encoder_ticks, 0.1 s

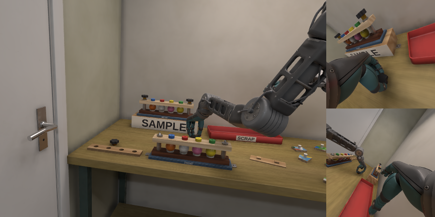R joints -29 2 30 139 72 -74 -54, 355 -261 1097, 38 32 -87, 67 55 50, 96, tips 15 -12 123, 21 106 124, 4 106 125, -13 107 122. L joints 22 12 -36 78 9 -55 22, 588 89 890, 0 1 -100, -97 23 0, 30, tips 15 -23 124, 23 -68 125, 6 -68 125, -10 -41 59. Torso joints 527. Base. Camera -74 962 1263, 70 -68 -22, -68 -73 6
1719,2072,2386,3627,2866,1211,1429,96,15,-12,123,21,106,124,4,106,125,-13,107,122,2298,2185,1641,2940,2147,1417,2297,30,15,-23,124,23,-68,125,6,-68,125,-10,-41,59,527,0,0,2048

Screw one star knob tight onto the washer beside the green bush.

1719,2072,2387,3627,2866,1211,1430,96,15,-12,123,21,106,124,4,106,125,-13,107,122,2304,2214,1645,3013,2171,1353,2302,15,17,-49,116,22,-54,121,5,-55,120,-10,-42,56,527,0,0,2048
